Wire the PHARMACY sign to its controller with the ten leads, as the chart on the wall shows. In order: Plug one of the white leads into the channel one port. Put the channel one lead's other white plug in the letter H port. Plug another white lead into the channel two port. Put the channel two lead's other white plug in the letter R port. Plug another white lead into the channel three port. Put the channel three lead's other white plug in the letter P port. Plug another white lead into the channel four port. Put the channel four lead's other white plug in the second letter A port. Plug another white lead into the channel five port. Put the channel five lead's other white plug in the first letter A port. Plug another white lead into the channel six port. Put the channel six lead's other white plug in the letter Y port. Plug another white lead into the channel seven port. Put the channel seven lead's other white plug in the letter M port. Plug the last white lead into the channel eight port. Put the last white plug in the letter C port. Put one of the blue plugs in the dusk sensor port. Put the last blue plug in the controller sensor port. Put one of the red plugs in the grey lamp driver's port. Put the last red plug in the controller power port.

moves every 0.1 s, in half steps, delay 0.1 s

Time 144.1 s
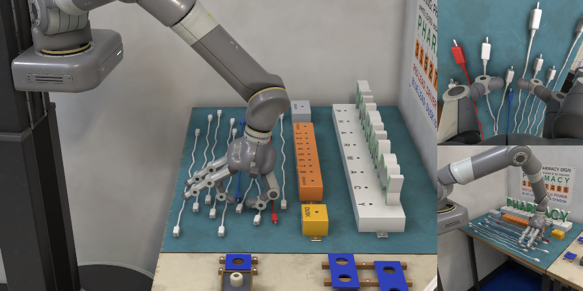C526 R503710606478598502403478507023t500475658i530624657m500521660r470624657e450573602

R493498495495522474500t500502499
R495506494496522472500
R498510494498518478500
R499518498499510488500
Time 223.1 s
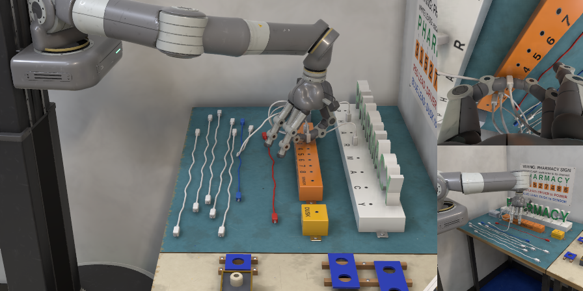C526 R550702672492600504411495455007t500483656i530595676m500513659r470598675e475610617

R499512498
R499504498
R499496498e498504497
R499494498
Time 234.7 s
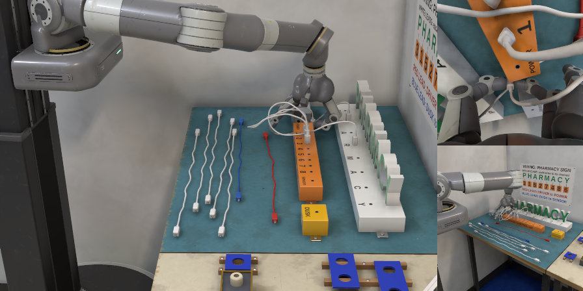C526 R559708708504598521410495543009t500482658i530609668m500514660r470610669e485612633

R498500497517500492500t500503499i500495503m500494498r500495503
Ri500494504r500493504
R500498500i500493504r500493504
Rt500502499i500497502m500497498r500497501
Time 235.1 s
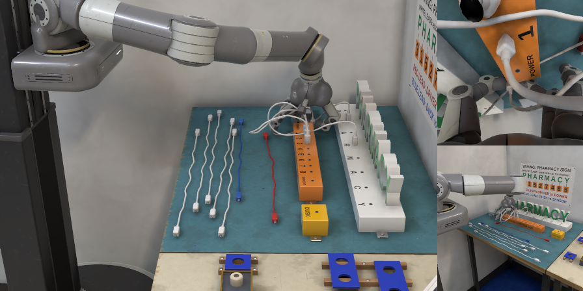C526 R558708708509595530410495543008t500482658i530603672m500513660r470603672e480617625

Ri500503498r500503498
Ri500506496r500507496
R500498500t500503499i500508496m500495498r500508496
R504488505t500505498i500504498m500492496r500504498
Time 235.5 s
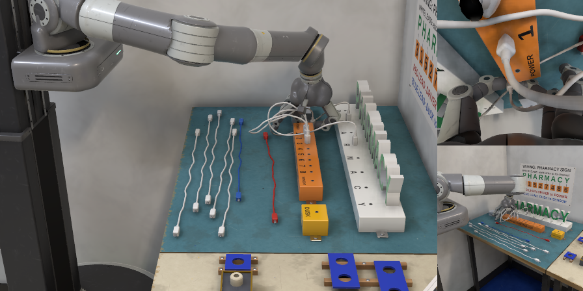C526 R558708708509595530410495543009t500482658i530605671m500514660r470605671e480617625

R507472512t500508496i500498501m500487493r500498501
R506446513i500495503m500487493r500494503e502474503
R503428510500504500500i500493504r500493504e503462500
R509432508498520504500i500492504r500492504
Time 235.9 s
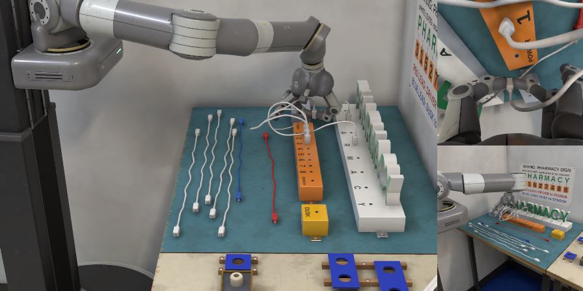C526 R560699710509595530410495543008t500483658i530605671m500513660r470604671e481613626

R516448513495538509500t500509496m500486493r500493504
R522466518491548512500t500510495i500495502m500483491r500494503
R523482523491550512500t500512493i500496502m500481489e527462557
R525490526491548512500t500514492m500478487
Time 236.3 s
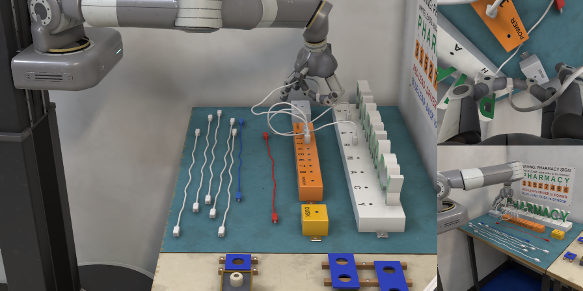C526 R563690713511597522427492568007t500483658i530597675m500513660r470596676e484601632

R529496530490548510500t500515491m500476485
R533500532490550510500t500517490m500474483
R539502533490548510500r500499500
R548508528493540508500
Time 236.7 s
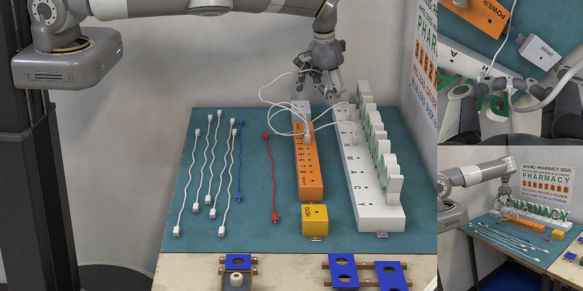C526 R570689719508599512459492591006t500483658i530595676m500513660r470595676e490596648

R555514525494530505500
R556518519495522504500
R542526515497512502500
R527530509499506498500
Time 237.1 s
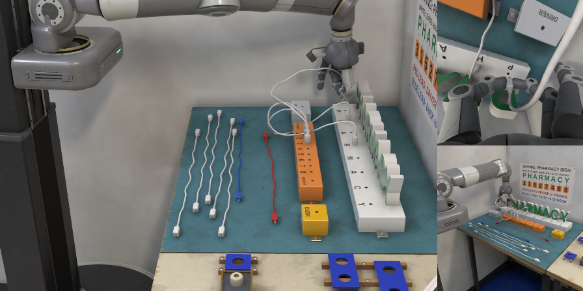C526 R582692724505600507480494598006t500483658i530595676m500513660r470594676e494601669

R512518503
R504504499
Rt500515491i500499500m500477485
Rt500511493i500496501m500481489r500497501
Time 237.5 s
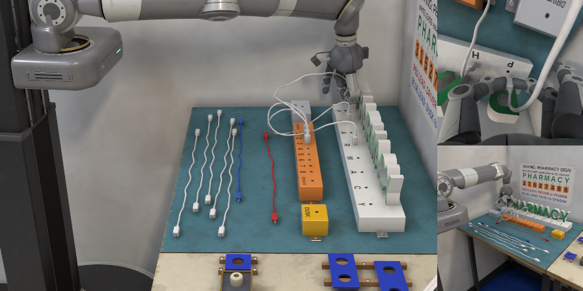C526 R584696725506600506482495598006t500483658i530595676m500513660r470594676e494606676

R499504498t500508496i500495502m500487493r500495502
R498512497502496496500i500498501r500498501
R496520495503494490500t500508496i500501500m500487493r500501500
R496520495503496490500i500503499e500502462
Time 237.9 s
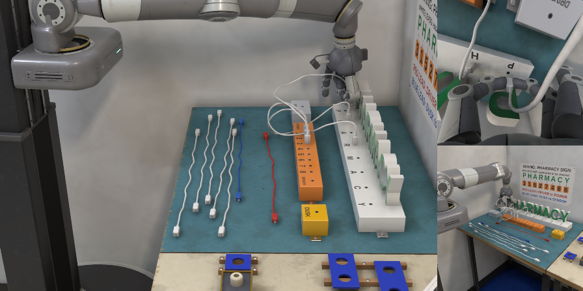C526 R584698725508599507480495598007t500483658i530591678m500513660r470591677e494606674

R498516497503498495500
R500516500
R500512500r500501499
R497508500
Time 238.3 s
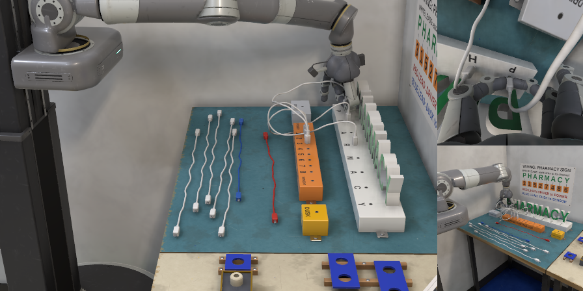C526 R584701724512599509478494597007t500483658i530593677m500513660r470593677e494607668

R499506498t500510495i500501499m500484492
Rt500511494m500482490r500501500
R500504500t500513493m500479488
Rt500515491m500476485
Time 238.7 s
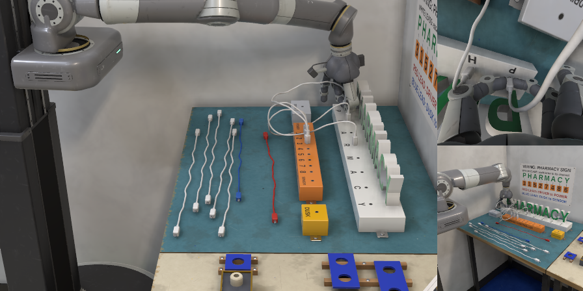C526 R584701724512599509478494597007t500483658i530594676m500513660r470594676e494607668

Rt500516491m500475484
R500506500t500517490m500474483
R500514500
R500522500
R500526500
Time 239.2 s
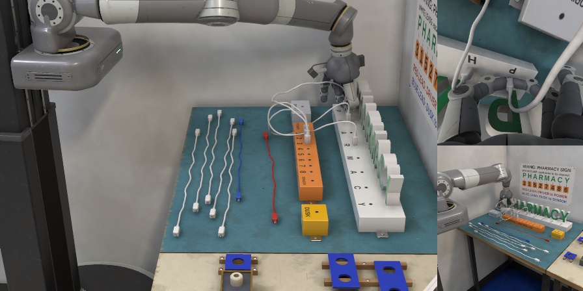C526 R584702724512599509478494597006t500483657i530594676m500513659r470594676e494608669

R500528500
hold
R498516501
R498506501
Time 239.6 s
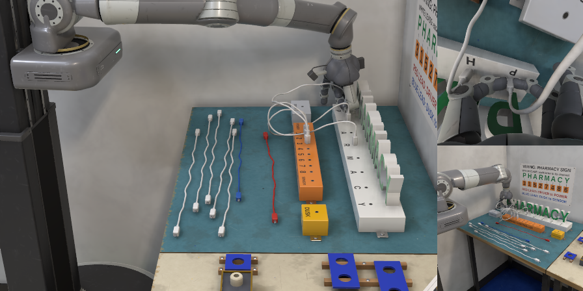C526 R584703724512599509478494597007t500484657i530594676m500513659r470594676e494609669

R499500498
R499498498
hold
hold
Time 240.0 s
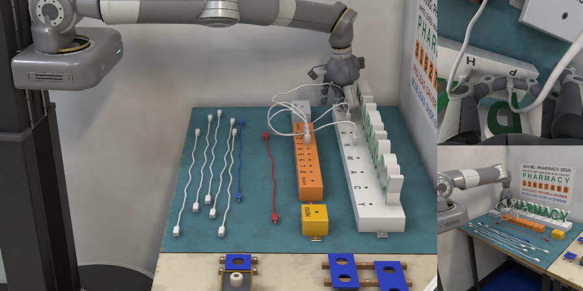C526 R584703724512599509478494597006t500484657i530594676m500513659r470594676e494608669

R500500500500500500500t500515491i500502500m500475484r500502499
Rt500508495i500511495m500485491r500512494
Rt500498499i500518490m500500498r500520488
Rt500493501i500524484m500508501r500525484
Rt500493501i500519487m500508501r500519487
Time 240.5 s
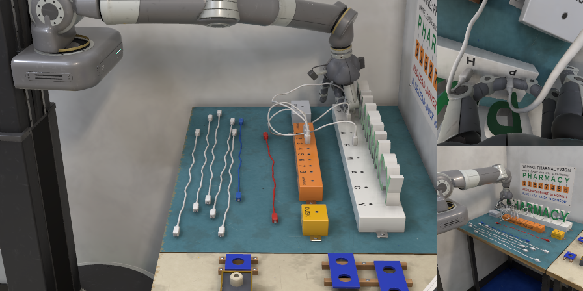C526 R584703724512599509478494597008t500483657i530604672m500514659r470605671e494608669

Rt500494501i500512491m500508501r500511491
Rt500495501i500506495m500503500
R499500498t500495501r500503497
Rm500499500
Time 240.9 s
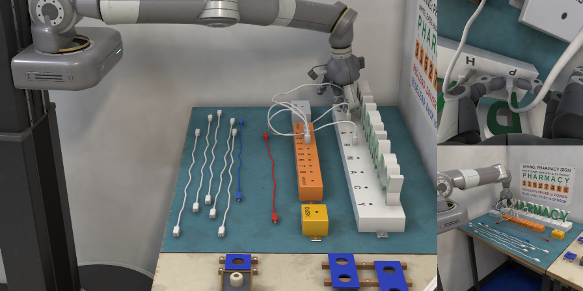C526 R584703724512599509478494597021t500478657i530623658m500522660r470622659e494608669

Rr500505496
Rr500505496
Rr500502498
Rt500499502
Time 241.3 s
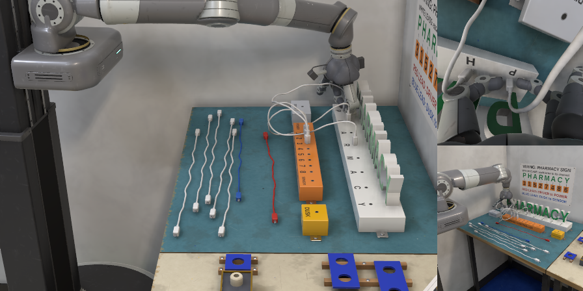C526 R584703724512599509478494597023t500475657i530623659m500521660r470624657e494608669

R502490499500500497500r500501499
R506464495501502489500
R510436490498502484500t500500501
R507416479486504486500t500501499
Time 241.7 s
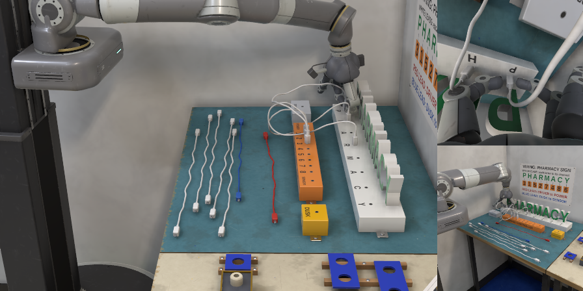C526 R585700724515598509478495597023t500475659i530623659m500521660r470623659e494605666

R506408472475506491500t500502499
R507408464467506493500e495436532
R509412457461508495500e494450548
R514418450455508498500e499472567
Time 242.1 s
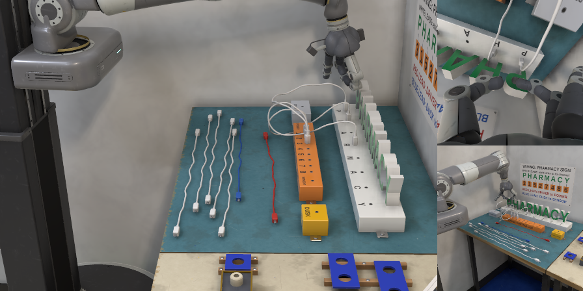C526 R587680717524597492482513598022t500476658i530623659m500521660r470624658e492589667

R519420444449508500500
R519424440448508498500
R506432437454504500500
R481454428468494505500
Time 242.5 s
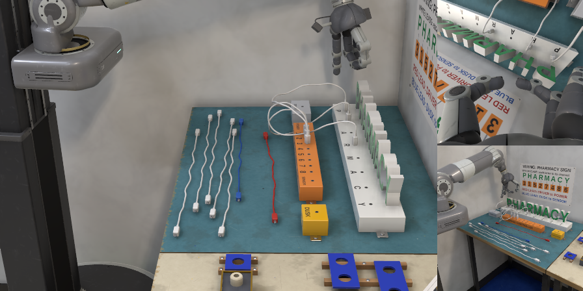C526 R590662704525587458488546588022t500476658i530623659m500521660r470624658e492584681

R462476420483484508500
R447494417496478511500
R439506423506476513500e468444382
R435510427510474515500e460456379
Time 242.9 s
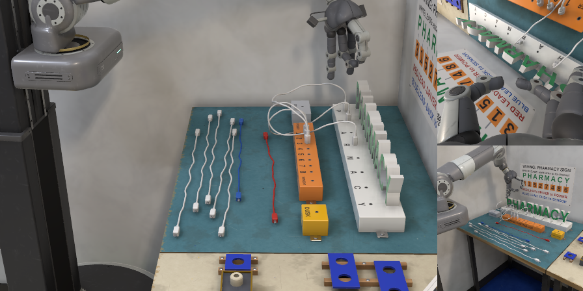C526 R585656690526581447479558579022t500476658i530623659m500521660r470624658e488572668

R432510421509474518500e453462382
R433510418509474518500e448470388
R434510420511472517500e441476393
R432512421511472517500e435486396
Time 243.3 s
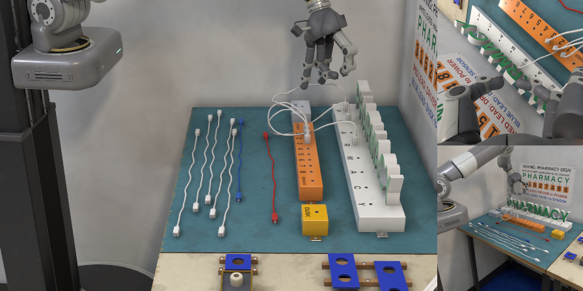C526 R568658670526587459454549574022t500476658i530623659m500521660r470624658e477563642

R433510418511472517500e433494400
R433510418511474517500e432502404
R434510420509474518500e428508409
R434512420511472517500e426516416
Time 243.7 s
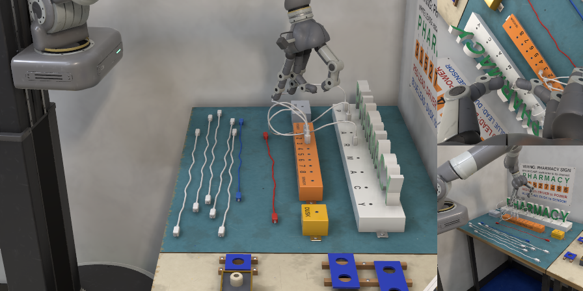C526 R555660655524592469436539567022t500476658i530623659m500521660r470624658e462560620

R434510420510472515500e422520421
R434510420510474515500e423524428
R435510421510474515500e426528436
R435514421510474515500e426530441
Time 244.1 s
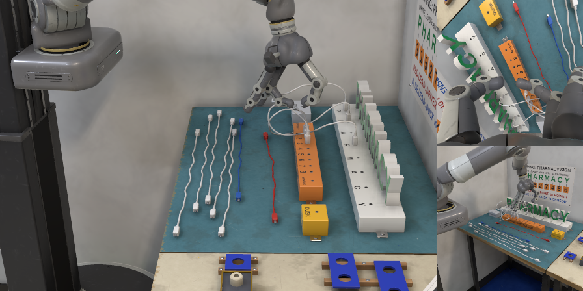C526 R538663635517597482418524551022t500476658i530623659m500521660r470624658e444564602

R436516418508474517500e429532449
R436522423508476514500e433536456
R438532424507480512500e436538461
R439540426506482511500e443542466
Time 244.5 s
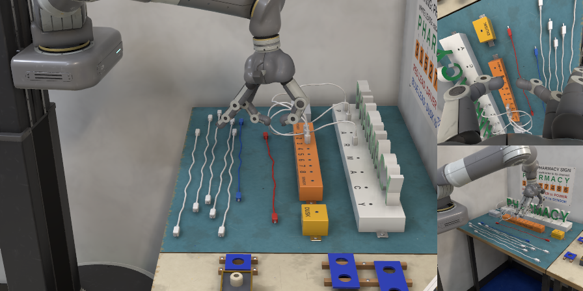C526 R523667618509599491407512535022t500476658i530623659m500521660r470624658e428572590

R441546429505484509500e446542471
R443550431505486509500e450544476
R443552431505486509500e450544478
R443552431503488508500e452544482
